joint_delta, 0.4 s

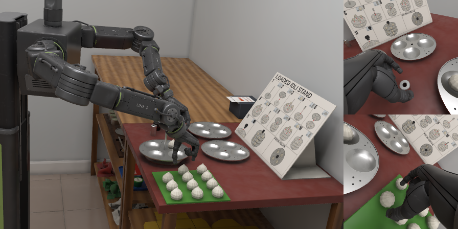R joints 99 63 -117 99 85 -33 8, 553 -282 60, 0 0 -100, 86 51 0, 37, tips 13 5 104, 13 73 105, 5 37 63, -8 33 56, -17 33 50. L joints 90 31 -111 109 35 -52 122, 537 0 62, 6 -47 -88, -99 -14 0, 27, tips 13 -12 104, 13 -66 105, 5 -37 63, -8 -34 56, -18 -33 50. Torso joints 716. Base. Camera 463 -1672 703, 2 94 -33, 100 1 9

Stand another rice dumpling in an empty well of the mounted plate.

R476492496491484524509492t500505500i500494500m500500500r500500500l500500499 L500500500500500500500499t500500500i500500500m500500500r500500500l500500500 B500500500
